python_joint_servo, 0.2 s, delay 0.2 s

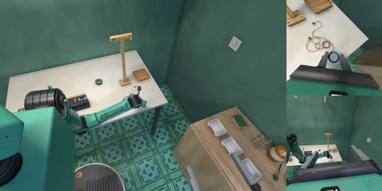R joints 54 28 -15 108 -69 73 -39, 548 -101 619, 1 100 -7, 98 1 22, 110. L joints -1 14 11 107 -13 -83 -136, 514 494 74, 35 49 -80, 80 -59 -2, 39. Torso joints 708. Camera 338 -149 1025, 17 58 -79, 97 -23 4
right.servo_j([0.935, 0.485, -0.255, 1.879, -1.198, 1.268, -0.681])
right.gripper.move(0.110)
left.servo_j([-0.011, 0.236, 0.191, 1.876, -0.221, -1.449, -2.376])
left.gripper.move(0.039)
torso.move(0.708)

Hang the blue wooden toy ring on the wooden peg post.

right.servo_j([0.934, 0.485, -0.255, 1.880, -1.198, 1.268, -0.681])
left.servo_j([-0.019, 0.244, 0.157, 1.966, -0.327, -1.500, -2.349])
left.gripper.move(0.029)
